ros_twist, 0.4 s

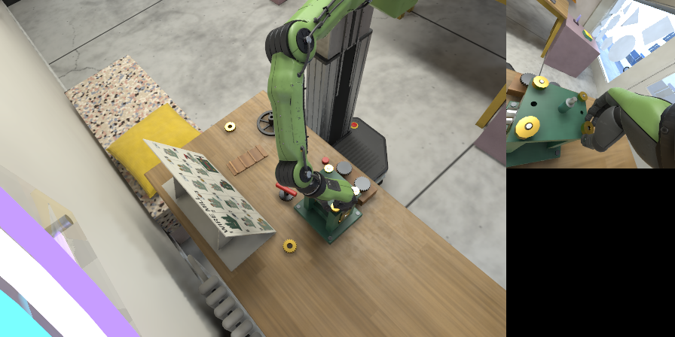R 411 -567 195, 18 -8 -98, 51 86 2, 24, tips 15 28 124, 23 67 125, 6 66 125, -10 44 55. Base. Camera 620 -896 1071, -45 23 -86, 62 78 -11

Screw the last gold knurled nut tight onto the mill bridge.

twist: {linear: {x: 0.000, y: 0.000, z: 0.000}, angular: {x: 0.00, y: 0.00, z: 0.00}}
gripper: {position: 0.031}
thumb: {thumb_x: 0.000, thumb_y: -0.007, thumb_z: 0.000}
index: {index_x: 0.000, index_y: 0.005, index_z: 0.000}
middle: {middle_x: 0.000, middle_y: 0.007, middle_z: 0.000}
ring: {ring_x: 0.000, ring_y: -0.003, ring_z: 0.017}
cmd_vel: {linear: {x: 0.000, y: 0.000}, angular: {z: 0.000}}
